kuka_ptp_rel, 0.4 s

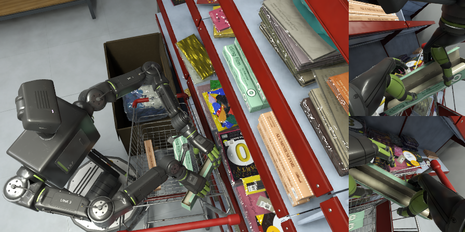R joints 91 -12 -96 59 -123 68 -101, 578 173 948, 3 10 -99, 100 3 4, 70, tips 15 4 125, 21 89 125, 4 89 125, -12 90 122, -27 92 108. L joints 44 67 -52 109 31 -27 64, 575 267 967, 48 -36 -80, -86 -1 -51, 76, tips 15 -1 124, 21 -92 126, 4 -93 125, -13 -93 122, -27 -93 108. Torso joints 402. Camera 683 -166 2256, -24 39 -89, 87 49 -2

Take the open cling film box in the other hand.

R: PTP_REL {A1 -3.94, A2 -0.64, A3 1.75, A4 -1.83, A5 -4.35, A6 -0.05, A7 -0.80}
R: GRIP(70.4)
L: PTP_REL {A1 -0.05, A2 -0.08, A3 -0.02, A4 -0.15, A5 -0.06, A6 0.10, A7 -0.02}
L: GRIP(75.9)
